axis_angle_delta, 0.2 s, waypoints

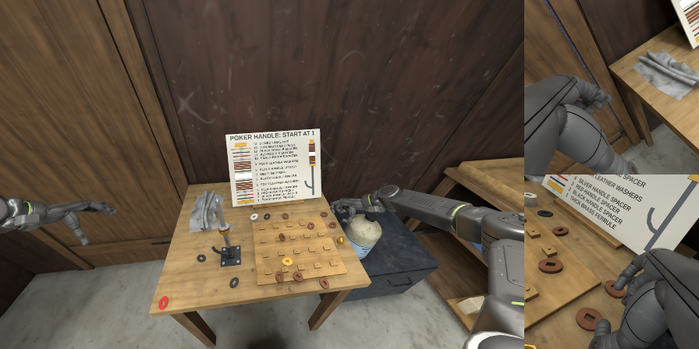R 509 -407 45, -14 43 -89, 93 36 3, 23, tips 13 14 90, 14 64 91, 5 37 62, -8 34 55, -18 33 50. L 521 369 202, -9 -33 -94, -97 26 0, 81, tips 13 10 103, 18 -89 104, 3 -90 105, -11 -90 102, -24 -88 86. Base. Camera 138 -18 621, 76 -16 -62, -21 -98 0

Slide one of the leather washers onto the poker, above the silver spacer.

right position: 0.0 -0.2 -1.2; rotation: -0.92 0.21 -0.33 0.6; index: 0.0 0.1 0.0; middle: 0.0 0.0 0.0; ring: 0.0 0.0 0.0; little: 0.0 0.0 -0.1
left position: 0.0 0.0 0.0; rotation: -0.93 0.37 -0.07 0.1
base: 0.0 0.0 0.0
